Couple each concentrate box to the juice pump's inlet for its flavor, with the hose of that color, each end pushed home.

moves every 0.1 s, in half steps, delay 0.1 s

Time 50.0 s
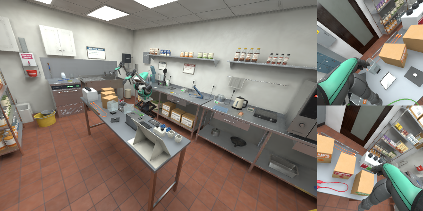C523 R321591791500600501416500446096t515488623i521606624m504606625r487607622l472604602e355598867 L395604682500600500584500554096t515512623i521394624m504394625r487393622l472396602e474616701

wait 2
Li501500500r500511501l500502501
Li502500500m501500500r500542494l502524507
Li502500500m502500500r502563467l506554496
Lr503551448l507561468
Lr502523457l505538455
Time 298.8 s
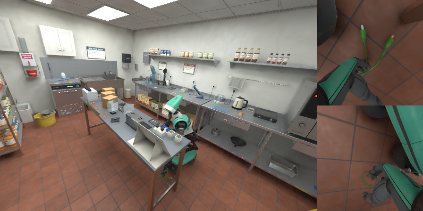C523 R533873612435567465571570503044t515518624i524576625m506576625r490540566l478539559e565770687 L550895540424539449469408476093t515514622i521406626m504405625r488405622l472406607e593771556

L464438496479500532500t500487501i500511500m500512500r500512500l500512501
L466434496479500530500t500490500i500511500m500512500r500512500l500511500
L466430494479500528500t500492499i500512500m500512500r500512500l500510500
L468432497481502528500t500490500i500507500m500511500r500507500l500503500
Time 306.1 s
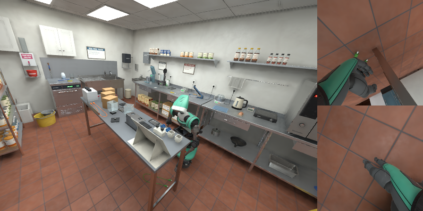C523 R568892649536552423451581532048t569587587i534644597m506657597r477645597l450624582e574769708 L606867536449492414505400506030t515476624i521431625m504430625r488430622l472428609e658768570

R500500500502500500500 B522516550
B525518559
B528521567
B531523574
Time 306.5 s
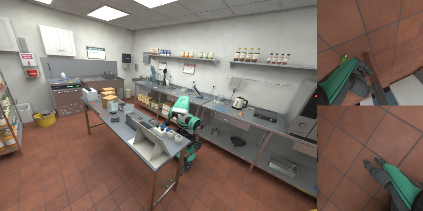C523 R566892628546553429447581525048t569587587i534644597m506657597r477645597l450624582e563768687 L618867522461492408504400506030t515476624i521431625m504430625r488430622l472428609e666768563

B533525579
B534526582
B534527583
B535527583
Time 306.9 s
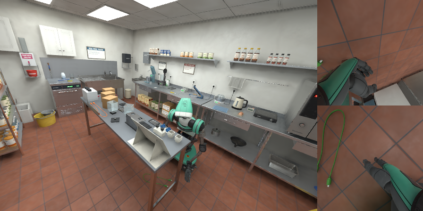C523 R569892595561553441443581513048t569587587i534644597m506657597r477645597l450624582e553768652 L643867503482493402503400507030t515476624i521431625m504430625r488430622l472428609e681768553

B534526580
B532524576
B529523571
B527520564
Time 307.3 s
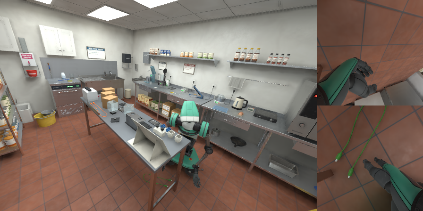C523 R579892562573553456441581499048t569587587i534644597m506657597r477645597l450624582e551768614 L673867489505493400501400507030t515476624i521431625m504430625r488430622l472428609e698768547

B523517555
B519514545
B515511535
B510507523
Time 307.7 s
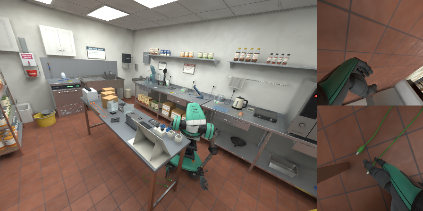C523 R592892541579553469442581490048t569587587i534644597m506657597r477645597l450624582e555768587 L696867484521493402500400508030t515476624i521431625m504430625r488430622l472428609e711768545

B505503511
hold
hold
hold
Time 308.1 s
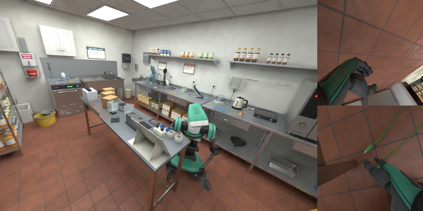C523 R595892535580553472442581487048t569587587i534644597m506657597r477645597l450624582e557768580 L702867483525492403500400508030t515476624i521431625m504430625r488430622l472428609e715768545

hold
R495506489498504500500
R489516491498508500500
R488524499500506500500
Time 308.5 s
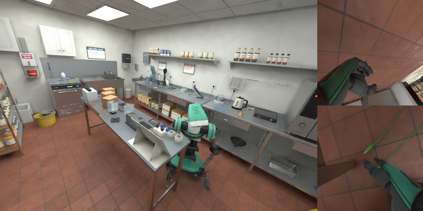C523 R595892534580553471442581487048t569587587i534644597m506657597r477645597l450624582e558769581 L702867483525492403500400508030t515476624i521431625m504430625r488430622l472428609e715768545

R493524505
R502518504
R504514504
hold
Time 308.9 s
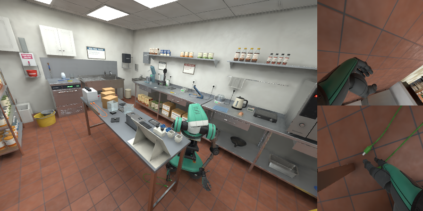C523 R594897534579552469442581489048t569587587i534644597m506657597r477645597l450624582e569772580 L702867483525492403500400508030t515476624i521431625m504430625r488430622l472428609e715768545

R502502500
hold
hold
hold
